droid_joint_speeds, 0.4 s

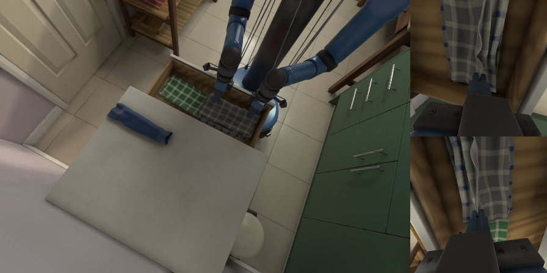R joints -15 -12 120 -2 -95 -81, 400 -141 737, 24 2 -97, 97 9 24, 3. L joints -34 -5 113 -7 -96 -62, 398 34 732, 24 -2 -97, -97 8 -24, 4. Torso joints 587. Base. Camera 845 -52 1521, -30 -6 -95, -45 89 8

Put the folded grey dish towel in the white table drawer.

[-0.01, 0.01, -0.05, 0.02, -0.06, 0.01, 0.95, 0.02, 0.00, -0.04, 0.06, -0.05, 0.00, 0.94, 0.000, 0.000, 0.000, 0.000]
